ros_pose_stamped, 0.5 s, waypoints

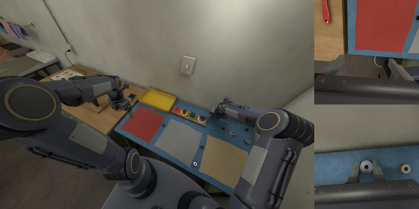R 669 -138 863, 42 0 -91, 0 -100 0, 28. L 282 396 1026, 0 0 -100, 0 -100 0, 110. Base. Camera 42 37 1541, 58 31 -76, 47 -88 0
right_pose: {position: {x: 0.6687, y: -0.1383, z: 0.8632}, orientation: {x: 0.977, y: -0.001, z: 0.215, w: 0.001}}
right_gripper: {position: 0.0280}
left_pose: {position: {x: 0.2825, y: 0.3958, z: 1.0265}, orientation: {x: 1.000, y: 0.000, z: -0.001, w: 0.001}}
left_gripper: {position: 0.1100}
base: {forward: 0.0000, left: 0.0000, turn_left: 0.000}

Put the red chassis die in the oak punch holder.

right_pose: {position: {x: 0.6563, y: -0.1002, z: 0.9345}, orientation: {x: 0.976, y: 0.004, z: 0.217, w: -0.001}}
right_gripper: {position: 0.0000}
left_pose: {position: {x: 0.2820, y: 0.3965, z: 1.0264}, orientation: {x: 1.000, y: 0.000, z: 0.000, w: 0.000}}
base: {forward: 0.0001, left: 0.0001, turn_left: 0.001}
